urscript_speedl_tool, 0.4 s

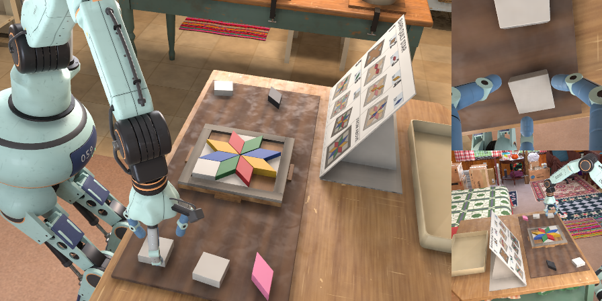R -100 706 617, 5 100 3, -85 6 -53, 70, tips 0 -43 145, 37 21 145, -37 21 145. Base. Camera 750, 2 62 79, 100 -4 0

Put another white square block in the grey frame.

speedl(in_tool([0.001, 0.003, 0.044, 0.00, 0.00, 0.00]), a=5)
rq_move(130)
set_thumb([0.000, 0.000, 0.000])
set_index([0.000, 0.000, 0.000])
set_middle([0.000, 0.000, 0.000])
set_base([0.000, 0.000, 0.000])
